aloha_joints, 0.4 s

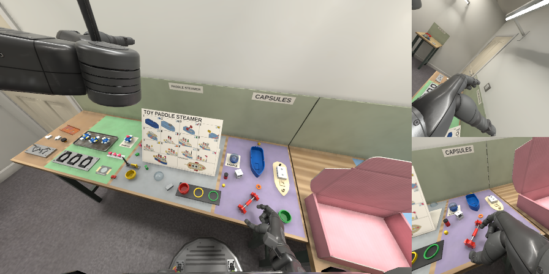R joints -52 21 -16 139 -45 -41 113, 227 -187 86, 55 44 -71, 66 -75 4, 40, tips 15 9 124, 15 84 125, 6 43 74, -10 40 66, -21 39 60. L joints 139 38 -114 129 -135 115 11, 461 234 601, 100 3 -9, 2 -100 -6, 96, tips 15 12 123, 21 -106 124, 4 -106 125, -13 -107 122, -28 -104 102. Torso joints 383. Base. Head -1 46. Camera 69 0 677, 70 -1 -72, -1 -100 0
[2.429, 0.665, -1.993, 2.254, -2.362, 2.005, 0.195, 1.00, 0.015, 0.012, 0.123, 0.021, -0.106, 0.124, 0.004, -0.106, 0.125, -0.013, -0.107, 0.122, -0.028, -0.104, 0.102, -0.916, 0.359, -0.281, 2.430, -0.788, -0.709, 1.973, 0.41, 0.015, 0.009, 0.124, 0.015, 0.084, 0.125, 0.006, 0.043, 0.074, -0.010, 0.040, 0.066, -0.021, 0.039, 0.060, 0.383, 0.000, 0.000, 0.000, -0.011, 0.801]

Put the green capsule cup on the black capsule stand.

[2.427, 0.663, -1.993, 2.251, -2.362, 2.004, 0.195, 1.00, 0.015, 0.012, 0.123, 0.021, -0.106, 0.124, 0.004, -0.106, 0.125, -0.013, -0.107, 0.122, -0.028, -0.104, 0.102, -1.081, 0.229, -0.105, 2.424, -0.940, -0.680, 2.262, 0.42, 0.015, 0.009, 0.124, 0.015, 0.084, 0.125, 0.006, 0.043, 0.075, -0.010, 0.040, 0.066, -0.021, 0.039, 0.060, 0.383, 0.000, 0.000, 0.000, -0.011, 0.801]
